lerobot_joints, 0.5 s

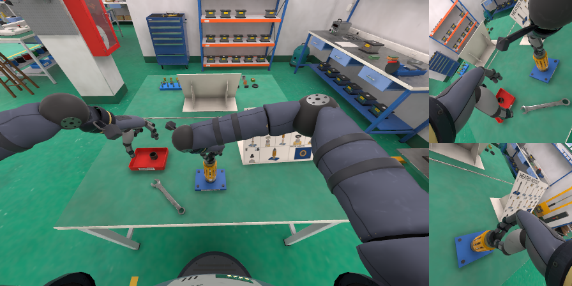R joints 91 3 -105 95 63 -102 135, 497 20 204, 1 0 -100, 75 -67 1, 12, tips 13 31 124, 24 59 125, 6 58 125, -10 43 56, -22 42 51. L joints 86 74 -80 127 77 -62 26, 465 240 309, 0 0 -100, -87 49 0, 80, tips 15 1 125, 24 -94 126, 6 -94 125, -10 -41 67, -21 -39 60. Torso joints 779. Base. Head 0 48. Camera 129 1 689, 67 0 -74, 0 -100 0
{"right_j1.pos": 90.8, "right_j2.pos": 2.8, "right_j3.pos": -105.2, "right_j4.pos": 95.4, "right_j5.pos": 62.7, "right_j6.pos": -101.6, "right_j7.pos": 135.3, "right_grip.pos": 13, "right_thumb_x.pos": 13.1, "right_thumb_y.pos": 31.3, "right_thumb_z.pos": 123.8, "right_index_x.pos": 23.7, "right_index_y.pos": 59.3, "right_index_z.pos": 125.2, "right_middle_x.pos": 6.1, "right_middle_y.pos": 57.8, "right_middle_z.pos": 125.4, "right_ring_x.pos": -9.9, "right_ring_y.pos": 42.7, "right_ring_z.pos": 55.6, "right_little_x.pos": -22.1, "right_little_y.pos": 42.2, "right_little_z.pos": 50.8, "left_j1.pos": 86.0, "left_j2.pos": 74.0, "left_j3.pos": -80.5, "left_j4.pos": 126.8, "left_j5.pos": 77.0, "left_j6.pos": -61.6, "left_j7.pos": 26.4, "left_grip.pos": 84, "left_thumb_x.pos": 15.3, "left_thumb_y.pos": 1.2, "left_thumb_z.pos": 124.5, "left_index_x.pos": 24.2, "left_index_y.pos": -94.2, "left_index_z.pos": 125.8, "left_middle_x.pos": 6.4, "left_middle_y.pos": -94.4, "left_middle_z.pos": 125.2, "left_ring_x.pos": -9.7, "left_ring_y.pos": -40.5, "left_ring_z.pos": 66.5, "left_little_x.pos": -21.0, "left_little_y.pos": -38.7, "left_little_z.pos": 59.9, "t1.pos": 779.3, "forward.pos": 0.0, "left.pos": 0.0, "turn_left.pos": 0.0, "pan.pos": 0.0, "tilt.pos": 48.0}

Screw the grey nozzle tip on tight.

{"right_j1.pos": 90.8, "right_j2.pos": 2.6, "right_j3.pos": -105.1, "right_j4.pos": 94.9, "right_j5.pos": 63.1, "right_j6.pos": -101.8, "right_j7.pos": 135.5, "right_grip.pos": 32, "right_thumb_x.pos": 15.1, "right_thumb_y.pos": 21.6, "right_thumb_z.pos": 124.0, "right_index_x.pos": 23.9, "right_index_y.pos": 69.2, "right_index_z.pos": 125.1, "right_middle_x.pos": 6.1, "right_middle_y.pos": 69.7, "right_middle_z.pos": 125.4, "right_ring_x.pos": -9.9, "right_ring_y.pos": 41.7, "right_ring_z.pos": 59.6, "right_little_x.pos": -21.1, "right_little_y.pos": 40.2, "right_little_z.pos": 53.8, "left_j1.pos": 86.1, "left_j2.pos": 74.1, "left_j3.pos": -80.4, "left_j4.pos": 126.8, "left_j5.pos": 77.0, "left_j6.pos": -61.6, "left_j7.pos": 26.4, "left_grip.pos": 84, "left_thumb_x.pos": 15.4, "left_thumb_y.pos": 1.1, "left_thumb_z.pos": 124.6, "left_index_x.pos": 24.2, "left_index_y.pos": -94.4, "left_index_z.pos": 125.8, "left_middle_x.pos": 6.3, "left_middle_y.pos": -94.5, "left_middle_z.pos": 125.2, "left_ring_x.pos": -9.7, "left_ring_y.pos": -40.6, "left_ring_z.pos": 66.6, "left_little_x.pos": -21.2, "left_little_y.pos": -39.1, "left_little_z.pos": 59.5, "t1.pos": 779.1, "forward.pos": 0.0, "left.pos": 0.0, "turn_left.pos": 0.0, "pan.pos": 0.0, "tilt.pos": 48.0}
